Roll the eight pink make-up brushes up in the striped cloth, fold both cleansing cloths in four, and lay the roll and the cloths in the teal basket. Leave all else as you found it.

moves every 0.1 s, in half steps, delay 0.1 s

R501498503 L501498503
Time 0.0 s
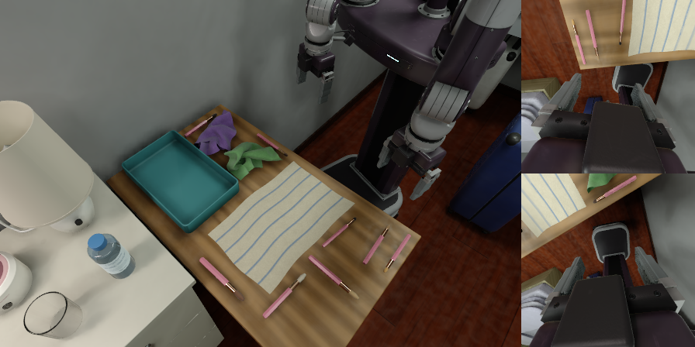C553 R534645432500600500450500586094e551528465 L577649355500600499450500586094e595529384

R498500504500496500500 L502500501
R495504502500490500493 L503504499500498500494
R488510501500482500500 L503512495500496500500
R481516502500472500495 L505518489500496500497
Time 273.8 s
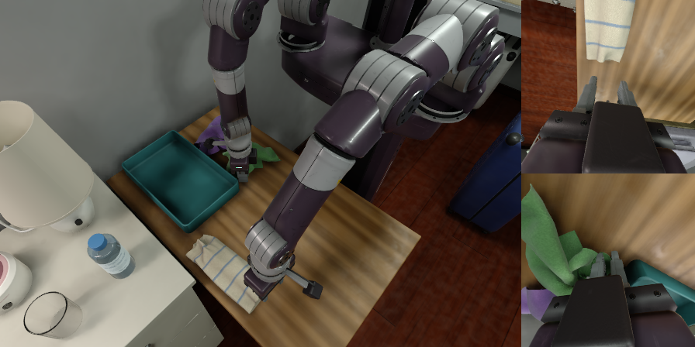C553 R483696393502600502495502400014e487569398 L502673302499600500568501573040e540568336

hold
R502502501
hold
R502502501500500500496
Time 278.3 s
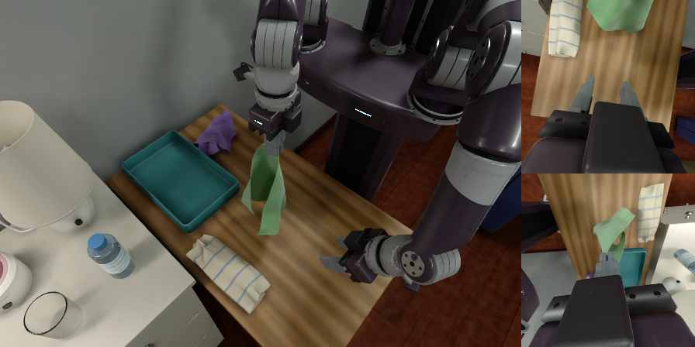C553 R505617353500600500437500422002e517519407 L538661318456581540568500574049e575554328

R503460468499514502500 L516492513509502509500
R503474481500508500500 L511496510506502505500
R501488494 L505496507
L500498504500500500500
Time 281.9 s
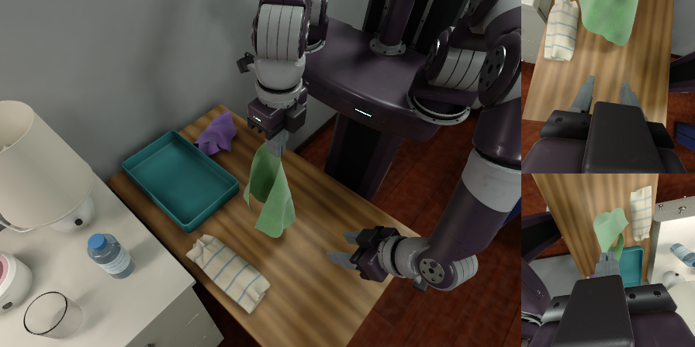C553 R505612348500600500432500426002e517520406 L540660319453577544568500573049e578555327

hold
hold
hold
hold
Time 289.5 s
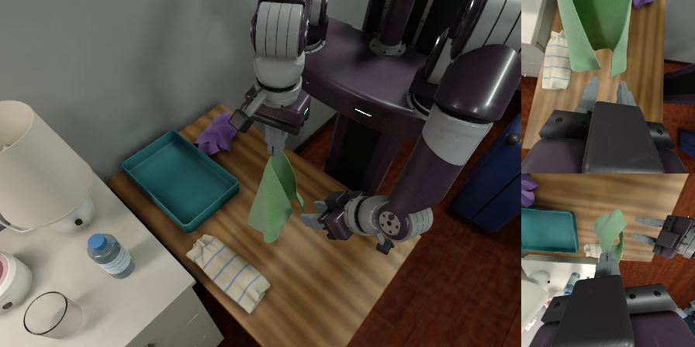C553 R505611347500600500588500453002e517519406 L526653336451575545570504571037e570548338

hold
hold
hold
hold
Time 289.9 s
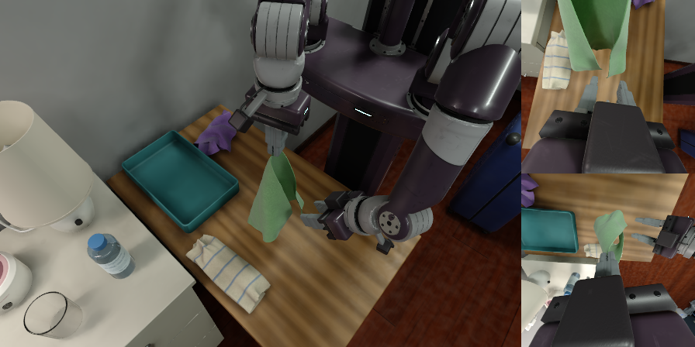C553 R505611347500600500588500453002e517519406 L526653336451575545570504571037e570548338

hold
hold
hold
hold
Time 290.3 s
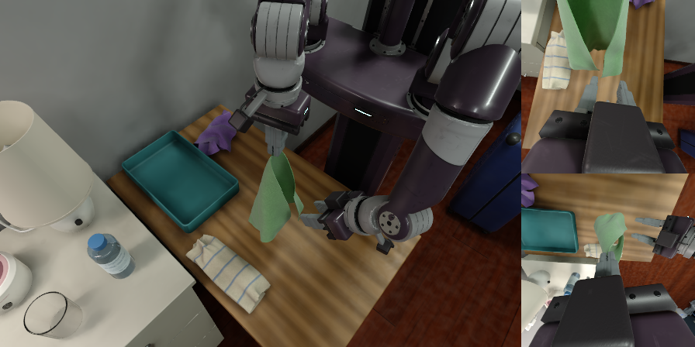C553 R505611347500600500588500453002e517519406 L526653336451575545570504571037e570548338

hold
hold
hold
hold
hold
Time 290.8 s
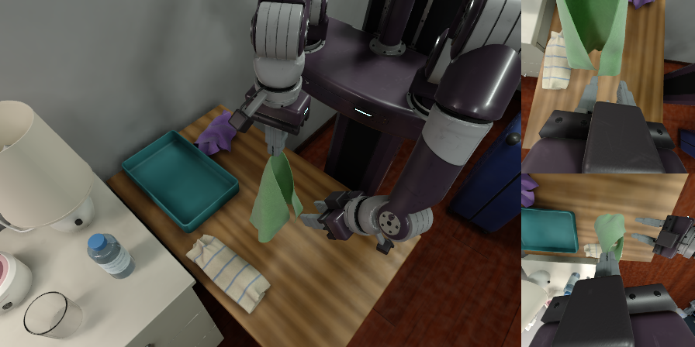C553 R505611347500600500588500453002e517519406 L526653336451575545570504571037e570548338

hold
hold
hold
hold
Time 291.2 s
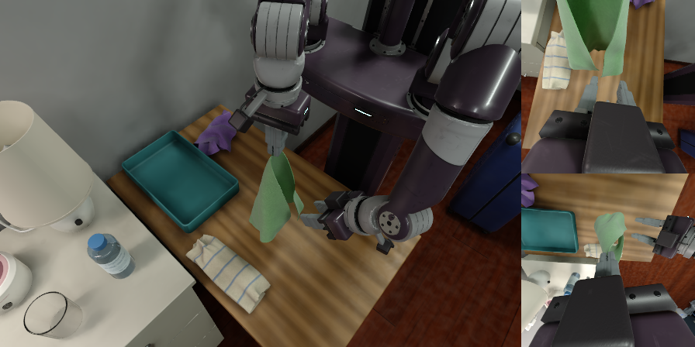C553 R505611347500600500588500453002e517519406 L526653336451575545570504571037e570548338

hold
hold
hold
hold
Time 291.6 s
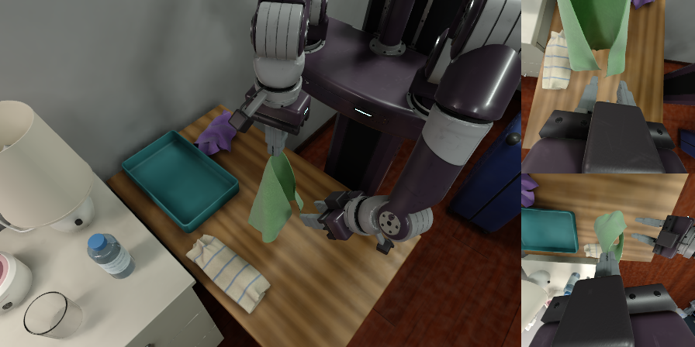C553 R505611347500600500588500453002e517519406 L526653336451575545570504571037e570548338

hold
hold
hold
hold
hold
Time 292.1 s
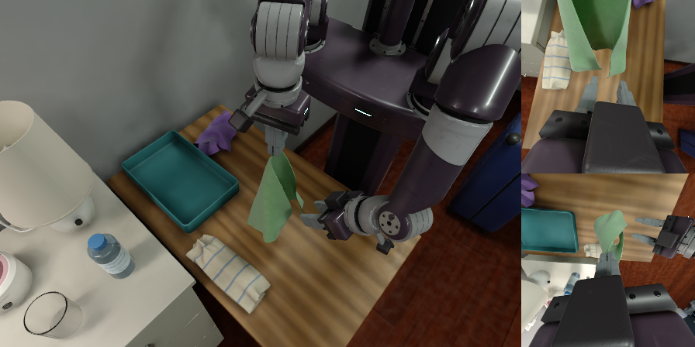C553 R505611347500600500588500453002e517519406 L526653336451575545570504571037e570548338

hold
hold
hold
hold
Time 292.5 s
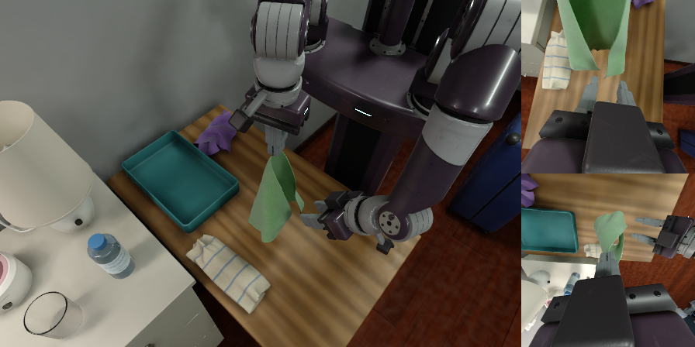C553 R505611347500600500588500453002e517519406 L526653336451575545570504571037e570548338

hold
hold
hold
hold
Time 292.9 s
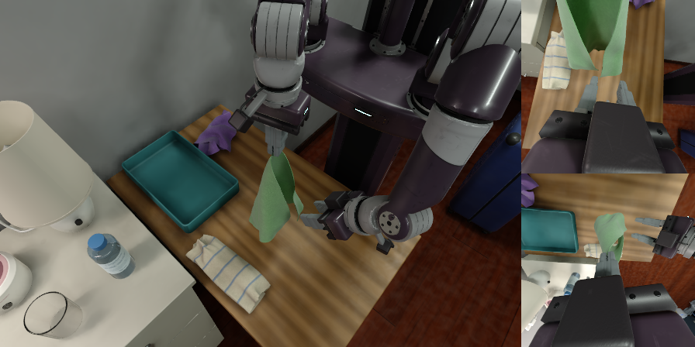C553 R505611347500600500588500453002e517519406 L526653336451575545570504571037e570548338

hold
L499500502502496496500
R500500504 L500500500504490491500
L501500498506482483500
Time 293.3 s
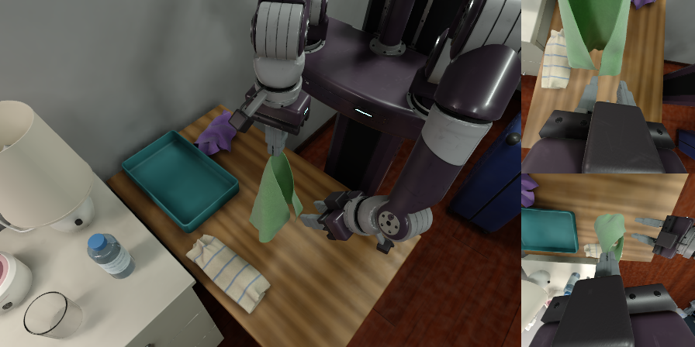C553 R505611348500600500588500453002e517519406 L526653336452575545568500573037e569548338

R501502503 L500500496509474478497
R501502503 L498500495510472476500
R501502503 L500500496510472476500
L500498496510472476500
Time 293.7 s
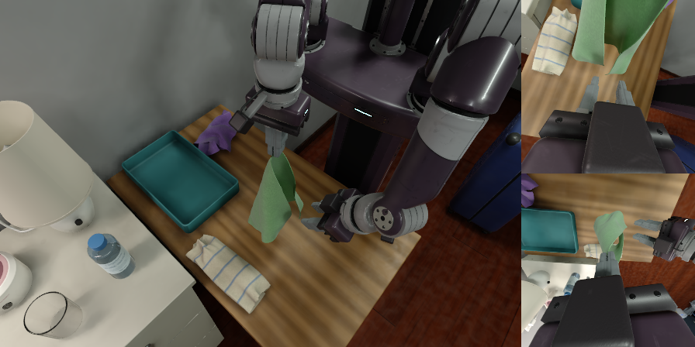C553 R505612348500600500588500453002e517520406 L526654334457581540548482586034e568546339

R501502503 L500500496508472475500
L500500496508472475500
R500502504498498499500 L500500496510472476500
R498502504 L502500496510472476500
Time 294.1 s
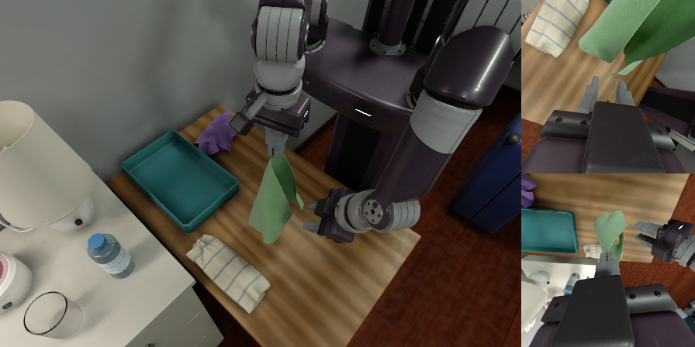C553 R505613348501600500589499453002e517520406 L526654333464585538524469592034e565544339

R499502502 L502500496510472476500
L501500498510472476500
R501502503 L499500497510472476500
R501502503 L502500496511472474500
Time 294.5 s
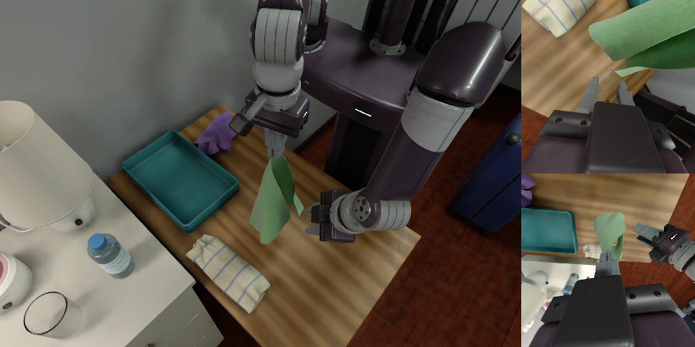C553 R505613348501600500589499454002e517520406 L526654331472588537497460592034e563543339

R501502503 L502498496510472476500
L500500500508472475500
R501502503 L498504504508470475500
L497504505507470477500
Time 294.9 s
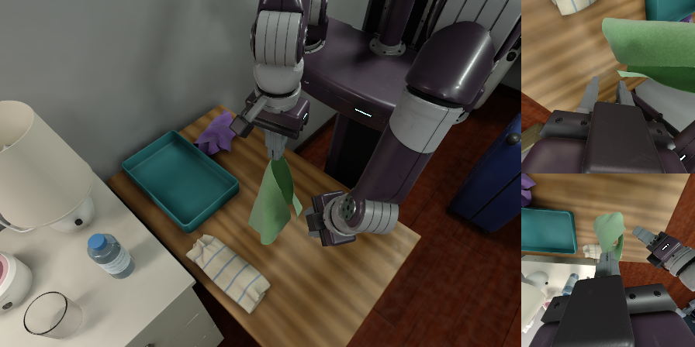C553 R505614348501600500589499454002e517520405 L526655331480590538470457585034e560543338

R501502503 L497504505506470479500
R501502503 L498504504505470478500
R501502503 L497506505505470476500
L497506505507470477500
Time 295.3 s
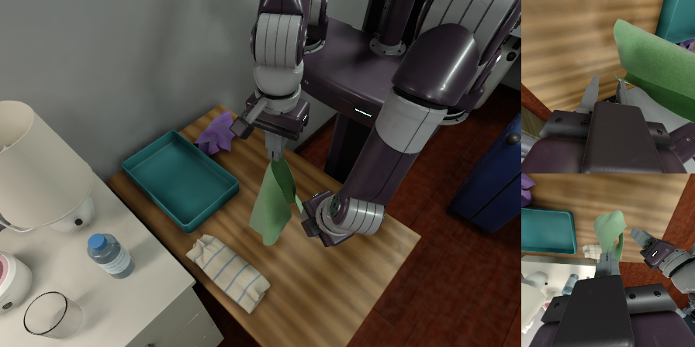C553 R506615348501600500589499454002e517520405 L525656332486591538448460575034e556544338

R500502504 L497506505506470479500
R501502503 L496504507505468478500
R501502503 L496504507507468477500
R501502503 L497504505507470477500
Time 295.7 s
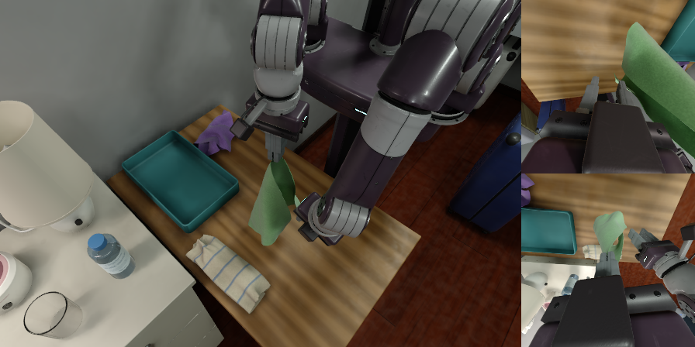C553 R506615348501600500589499454002e517520405 L524658333492591540425468558034e553546337

L497506505507470477500
R501502503 L496504507506470479500
L496504507505470478500
R500502504 L496504507505470478500
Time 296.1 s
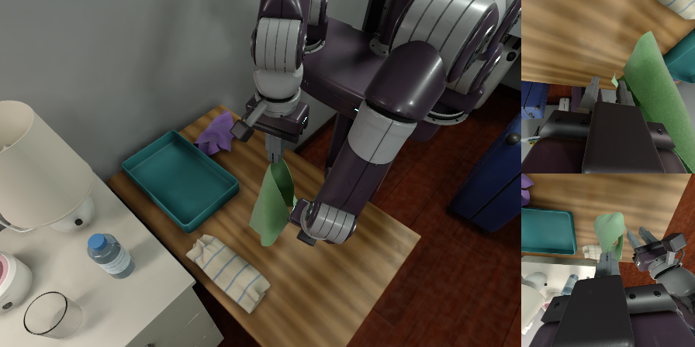C553 R506616348501600500589499454002e517521404 L524659333498590544410480538034e550549336

R500502504 L496504507506470479497
R501502503 L496504507507470477500
R500502500 L496504507506470479500
L497504505504476484500
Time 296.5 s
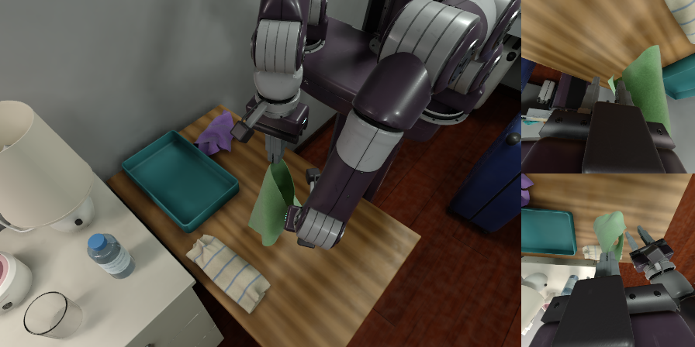C553 R505617348501600500589499454002e516521404 L523660334503588548401495516031e548552335

R501500503499500502500 L498502504504484488500
hold
hold
hold
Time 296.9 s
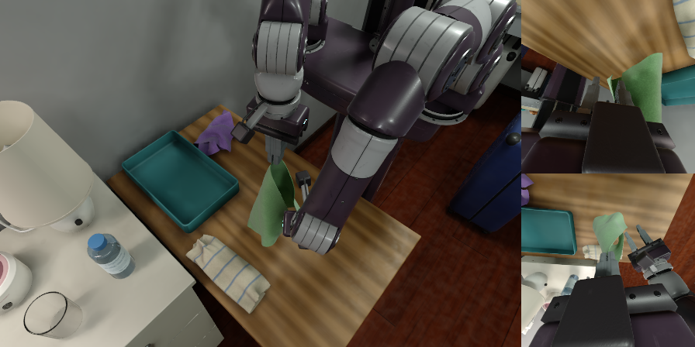C553 R505617348500600500589500453002e517521404 L522661335504587550400500508031e547553335

hold
hold
hold
hold
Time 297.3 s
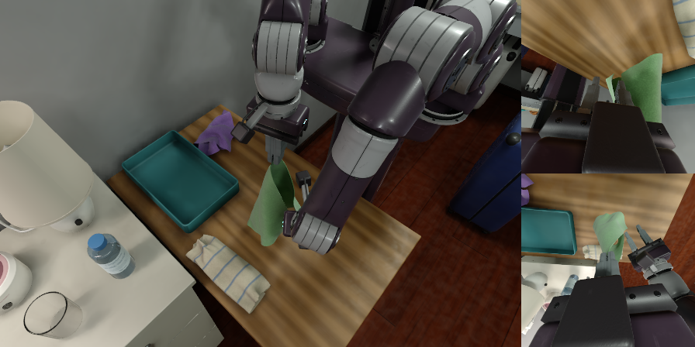C553 R505617348500600500588500453002e517521404 L522661335504587550400500509031e547553335

hold
hold
hold
hold
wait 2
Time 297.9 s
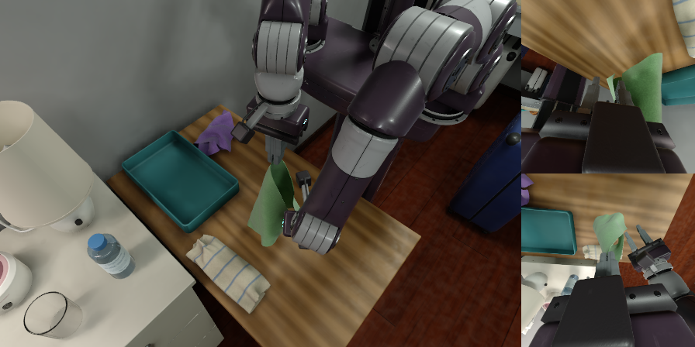C553 R505617348500600500588500453002e517521404 L522661335504587550400500509031e547553335

hold
hold
hold
hold
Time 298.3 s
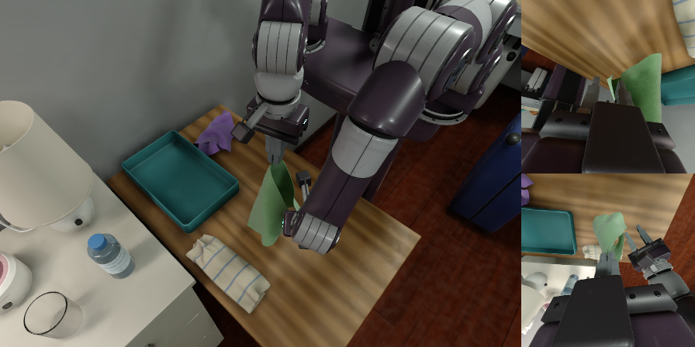C553 R505617348500600500588500453002e517521404 L522661335504587550400500509031e547553335

hold
hold
hold
hold
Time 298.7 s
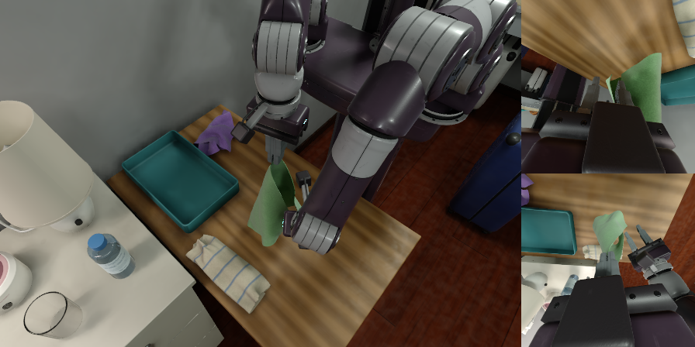C553 R505617348500600500588500453002e517521404 L522661335504587550400500509031e547553335

hold
L499502506
L497508510
L495516515
L494522517
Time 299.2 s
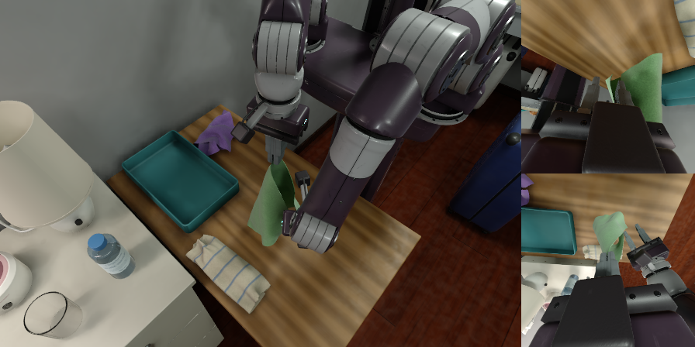C553 R505617348500600500588500453002e517521404 L522663336504587550400500509031e546555335

L495524518
L499526520
L501526521
L502524519
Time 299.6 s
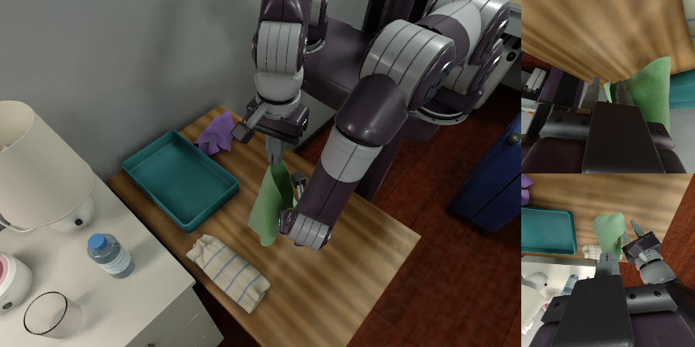C553 R505617348500600500588500453002e517521404 L521669340504587550400500509031e544559336

L502518514
L502512510
hold
L501500503
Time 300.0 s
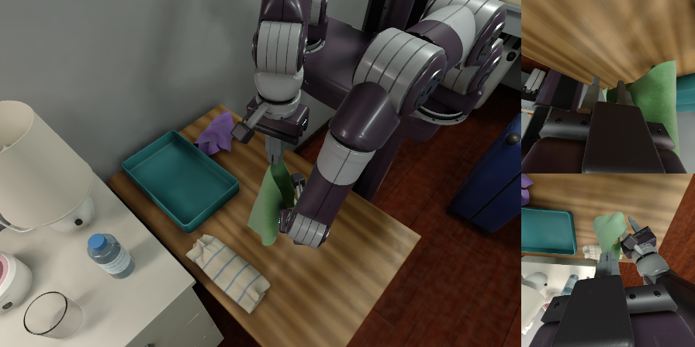C553 R505617348500600500588500453002e517521404 L521672342504587550400500509031e543561336

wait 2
L501498503500500500492
hold
L499498502500500500492
hold
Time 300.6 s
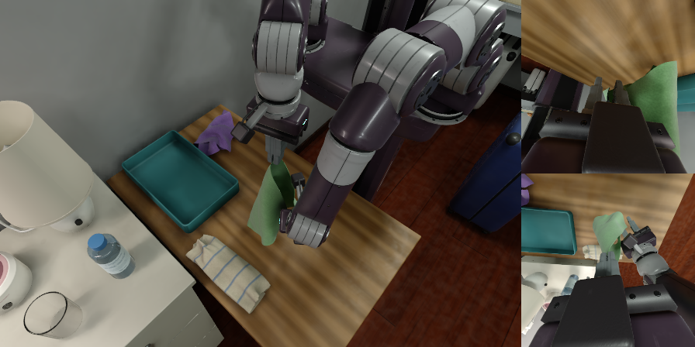C553 R505617348500600500588500453002e517521404 L521672342504587550400500509018e543561336

L502498501500500500492
hold
L501498503500500500497
hold
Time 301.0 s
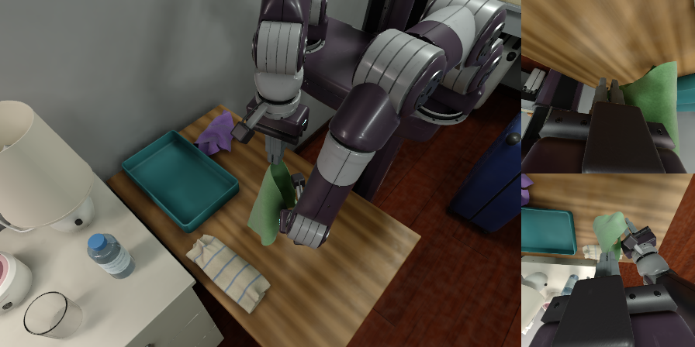C553 R505617348500600500588500453002e517521404 L521672342504587550400500509006e543561336

L501498503498500499497
hold
hold
hold
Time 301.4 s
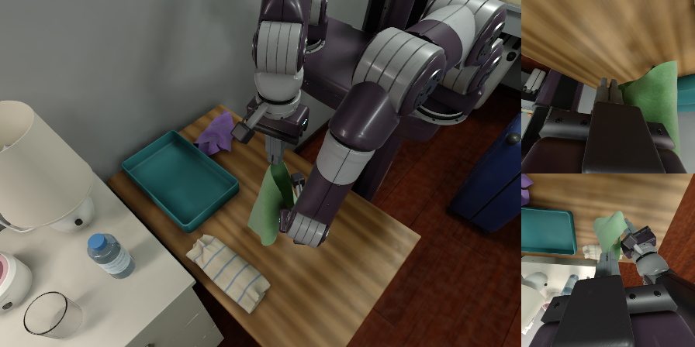C553 R505617348500600500588500453002e517521404 L521672342504587549400500509006e543560336

hold
hold
hold
hold
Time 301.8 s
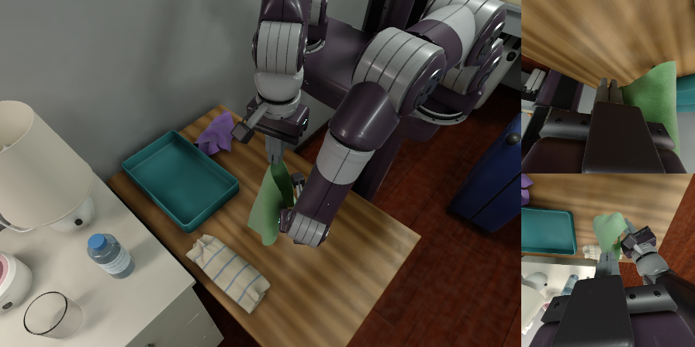C553 R505617348500600500588500453002e517521404 L521672342504587549400500509006e543560336

hold
R502500501500506500500 L502496496497498501500
R500500500500514500500 L505492489496496500500
R502502496500522500500 L511486479491492500500
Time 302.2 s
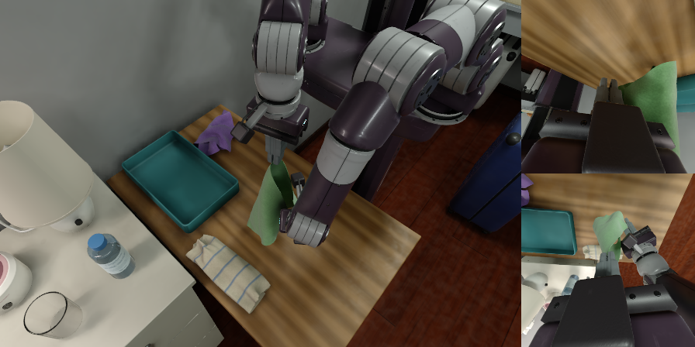C553 R505617347500600500587500451002e517521404 L521671341504587548400500508006e543559336

R501502494500530500500 L514482471488490501500
R501504494500536500500 L518480469487490500500
R501504494500536500500 L518480469487488500500
R501504494499536502500 L516480468487488500500
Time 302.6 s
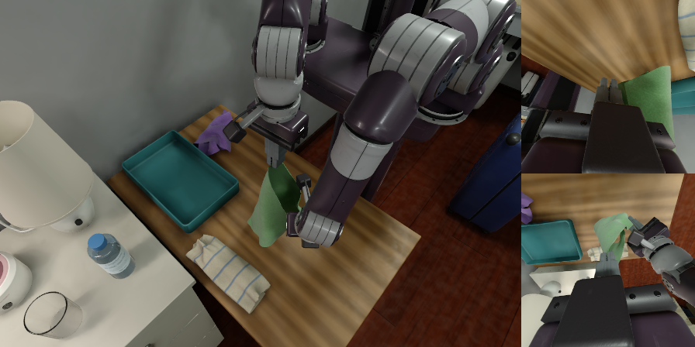C553 R505618345500600500571500429002e516522402 L525667334499592540400500499006e548553335

R501502494497536501500 L516480468487490498500
R501502494498536499500 L515480470487488498500
R502504492500536500500 L515478470486488497500
R502504492500536500500 L515478470487488495500
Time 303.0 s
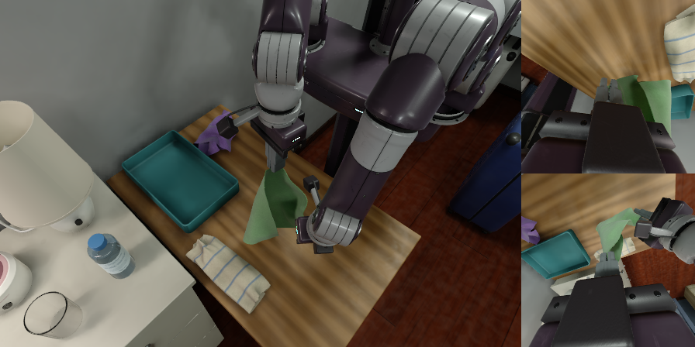C553 R506619343500600500549500413002e516524400 L528663326497595531400500490006e553548335

R500504491499536497500 L515476470487488494500
R499504488497536496500 L515474470487488494500
R499506488497536496500 L514474471487486495500
R502506487497536496500 L514476471485486495500
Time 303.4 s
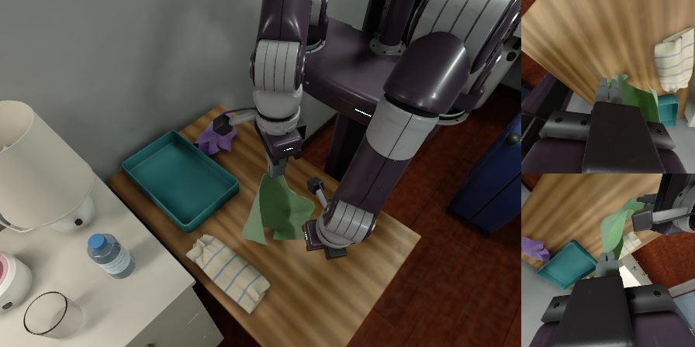C553 R506621341502600499527498404002e515525398 L531659320498597523402502482006e556543336

R502504487497536496500 L514474471486488493500
R500504487499536497500 L514474471487488494500
R499504488499536497500 L514474471487486494500
R499506488497536496500 L515474470487486494500
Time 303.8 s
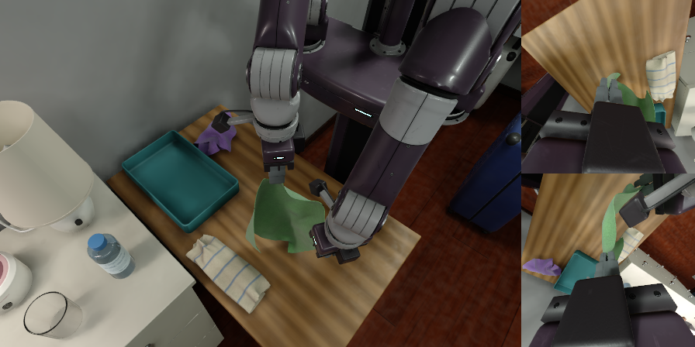C553 R506622337504600497500497400002e515527396 L534654313500599513404503472006e559539338

R500504487497534496500 L517474471487486494500
R500506487497534496500 L516472472487486494500
R502508487498536495500 L512472472487488494500
R500508487498536495500 L511472474489488495500
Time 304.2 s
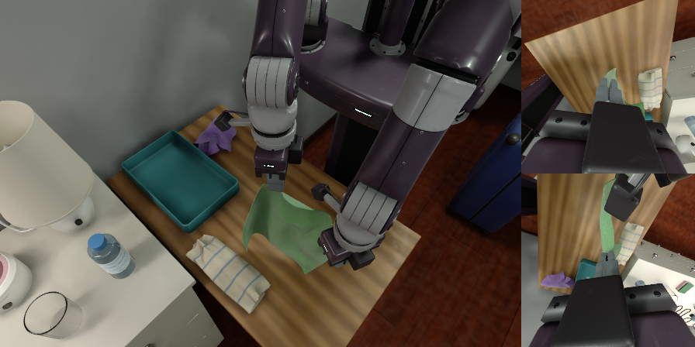C553 R506624334506600495474496404002e514529394 L537648306503600504408504461006e561535339

R500508487499536493500 L511470474489486495500
R499510488499536493500 L511468474489486495500
R500510487499534493500 L511468474489486495500
R500510487498534495500 L511470474489486495500
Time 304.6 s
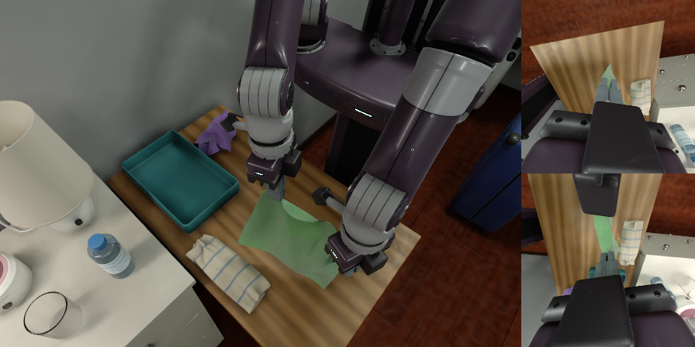C553 R505626331509599492449498414002e513532391 L540642300506600497412504452006e563532341

R500510487498536495500 L509470473491486496500
R500510487499536493500 L508468475491486496500
R500510487499534493500 L510470476489488495500
R500508491500526496500 L509476482491490496500
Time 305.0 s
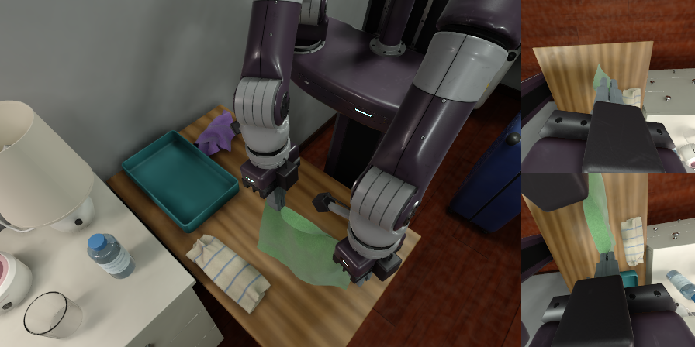C553 R505629327512599490428501430002e512534389 L542636294510599491418503443006e565530342

R500502496499518497500 L505484489495492497500
R501500498 L502490496
hold
R499498502500500500500
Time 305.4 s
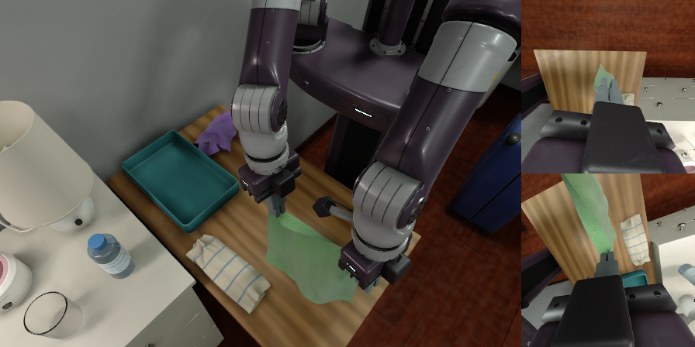C553 R506630325512598488421502439002e511535389 L543633291512599488421502439006e565530342

hold
hold
hold
L501498503
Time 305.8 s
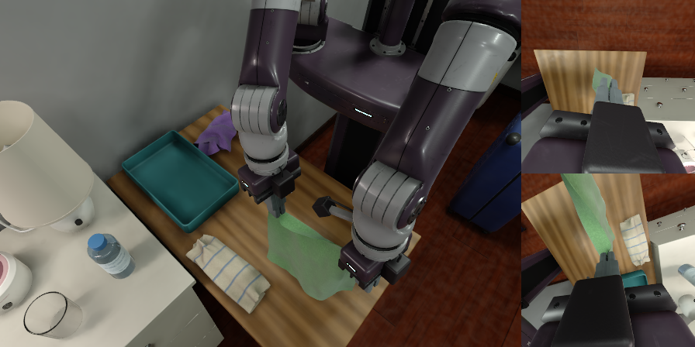C553 R505630325512598488421503439002e511535389 L543633291512599488421502439006e565530342

hold
hold
hold
hold
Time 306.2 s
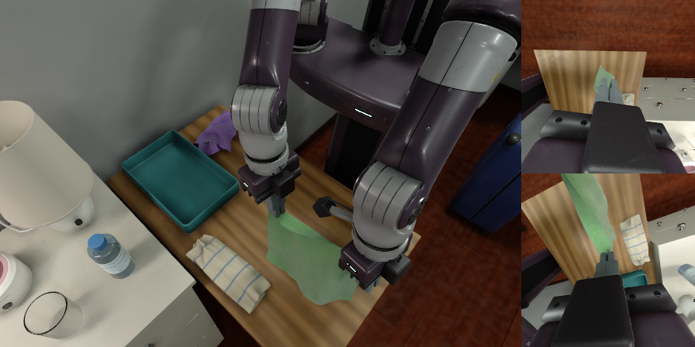C553 R505630325512598488421503439002e511535389 L543633291512599488421502439006e565530342

R500498504
R500500504 L499500502
R498502504499500497500 L499502502499498497500
R494504504496498496500 L497508501496496496500
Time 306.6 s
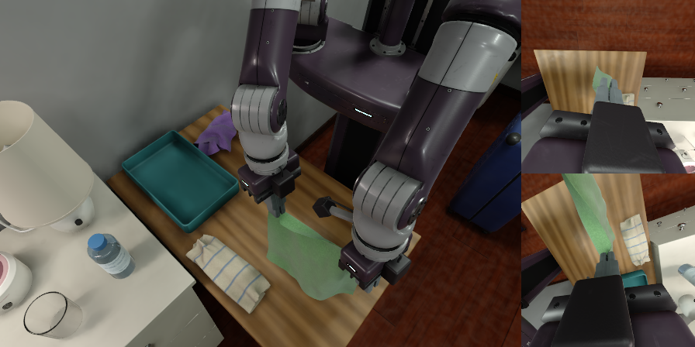C553 R505630325513598488421503439002e511535389 L543633291512599488421503439006e565530342

R491508504494496495500 L496512500492496494500
R491510504492496494500 L496514500492496494500
R491510504492496494500 L496516498492494494500
R491510504492494494500 L496518498492494494500
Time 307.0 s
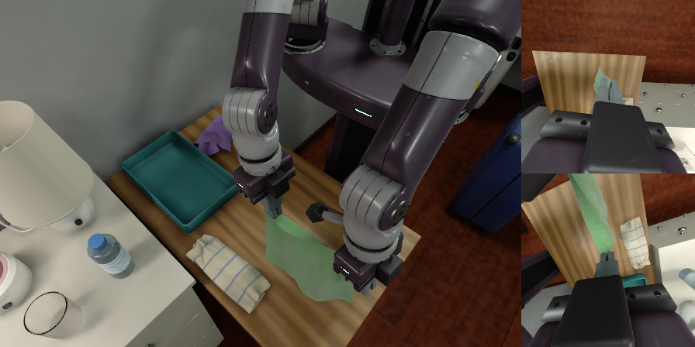C553 R503632326518597483423503436002e508535389 L542637290518597484423503436006e562533341

R491512504492494494500 L498518499490494493500
R494510504494496495500 L498514499492496494500
R494506504496498496500 L497508501495496497500
R498502504497498496500 L499504502496498498500
